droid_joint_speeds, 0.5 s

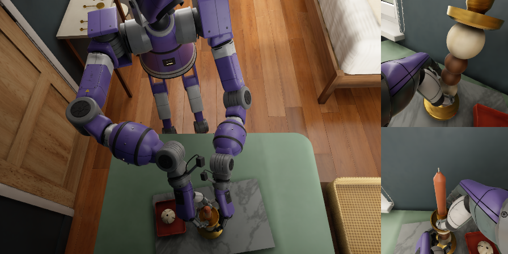R joints 117 20 -94 78 -129 57 -71, 690 17 1037, 25 50 -83, 90 -44 0, 19, tips 15 23 125, 16 70 125, 6 45 64, -10 43 57. L joints 63 12 -36 73 12 -45 80, 691 25 863, 34 -63 -70, -88 -47 -1, 29, tips 16 -16 124, 17 -76 125, 6 -45 63, -10 -43 55. Torso joints 435. Base. Camera 813 16 1828, -48 1 -88, 19 98 -9

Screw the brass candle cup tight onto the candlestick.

[-0.14, -0.05, 0.26, -0.72, 1.55, -0.33, -2.48, 1.00, 0.002, 0.015, -0.002, 0.000, -0.009, -0.001, 0.000, 0.000, 0.016, 0.000, -0.002, 0.014, 0.00, 0.00, 0.00, -0.01, 0.00, 0.01, 0.00, 0.86, 0.000, 0.000, 0.000, 0.000, 0.000, 0.000, 0.000, 0.000, 0.000, 0.000, 0.000, 0.000, 0.002, 0.000, 0.000, 0.000]
